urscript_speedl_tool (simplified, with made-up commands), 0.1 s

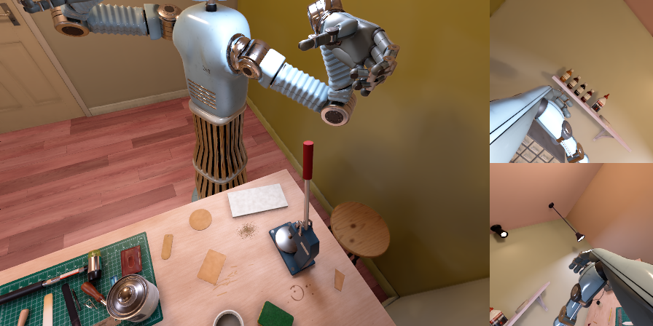R -304 134 489, 64 9 -76, -75 -17 -64, 108, tips 16 23 126, 25 155 127, 7 155 127, -11 156 122, -28 156 103. L 164 167 357, -75 7 -65, -65 8 76, 102, tips 16 -23 126, 21 -155 127, 5 -126 128, -12 -136 126, -27 -146 110. Camera 837, 5 79 62, 100 -6 0

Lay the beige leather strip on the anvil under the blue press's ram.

right: speedl(in_tool([0.000, 0.000, 0.000, 0.00, 0.00, 0.00]), a=5)
right: rq_move(0)
right: set_thumb([0.000, 0.000, 0.000])
right: set_index([0.000, 0.000, 0.000])
right: set_middle([0.000, 0.000, 0.000])
right: set_ring([0.000, 0.000, 0.000])
right: set_little([0.000, 0.000, 0.000])
left: speedl(in_tool([0.000, 0.000, 0.000, 0.00, 0.00, 0.00]), a=5)
left: rq_move(80)
left: set_thumb([0.000, 0.000, 0.000])
left: set_index([0.000, 0.000, 0.000])
left: set_middle([0.007, 0.076, -0.163])
left: set_ring([0.015, 0.111, -0.243])
left: set_little([0.024, 0.229, -0.311])
